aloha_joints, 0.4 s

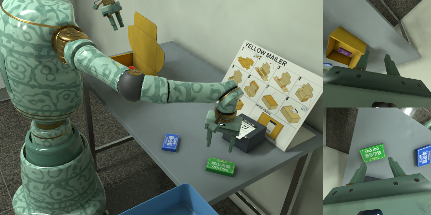R joints 94 78 -89 60 124 -100 -30, 450 -652 99, 0 1 -100, -69 73 1, 63. L joints 125 79 -115 118 123 -74 -1, 469 314 172, 23 -36 -90, 84 54 0, 45. Torso joints 254. Base. Camera -159 -1354 864, 39 73 -56, 89 -46 3
[2.187, 1.373, -2.007, 2.053, 2.151, -1.294, -0.020, 0.41, 1.638, 1.354, -1.560, 1.048, 2.159, -1.753, -0.525, 0.58, 0.254, 0.000, 0.000, 0.000]

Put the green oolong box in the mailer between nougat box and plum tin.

[2.187, 1.372, -2.007, 2.052, 2.152, -1.294, -0.020, 0.41, 1.610, 1.333, -1.564, 1.011, 2.138, -1.708, -0.569, 0.58, 0.254, 0.000, 0.000, 0.000]
